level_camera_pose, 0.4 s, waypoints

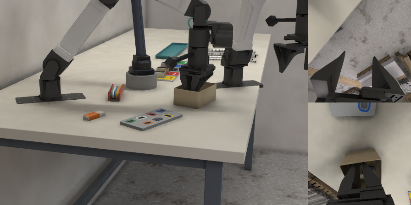R 105 386 1372, -1 100 -1, -86 0 51, 9. L 374 277 1310, 3 100 -1, 93 -3 36, 75. Camera 407, 0 28 96, 100 -1 0
R526596593499600499414500551009 L594569577503600499593497536075

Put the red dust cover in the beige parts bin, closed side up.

R526597593499600499414499551024
